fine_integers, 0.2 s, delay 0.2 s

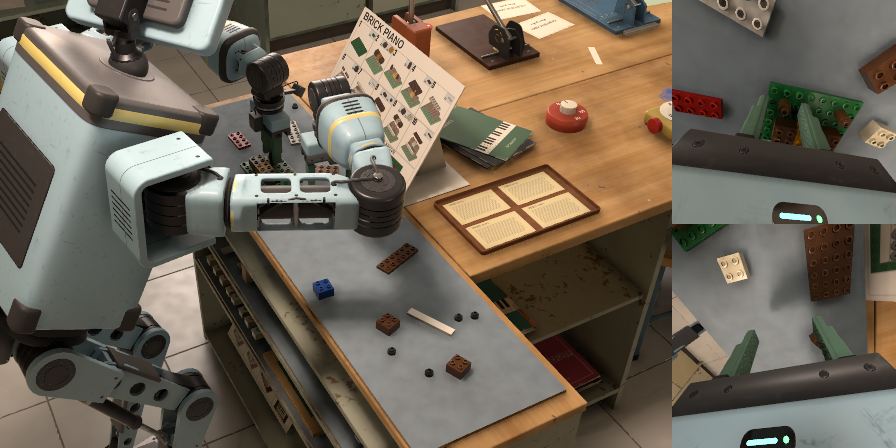R 462 -155 896, 0 0 -100, 95 -30 0, 71. L 472 85 836, 0 1 -100, -13 -99 -1, 39. Base. Camera -414 -1357 1993, 46 62 -63, 80 -60 0
46207,-15500,89649,25359,18516,60,7128,47171,8538,83562,-31295,1993,-43,3936,0,0,0

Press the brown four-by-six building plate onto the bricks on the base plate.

49241,-14687,88915,25359,18517,57,7128,47291,9306,87085,-31376,1109,-2,3936,0,-3,-1
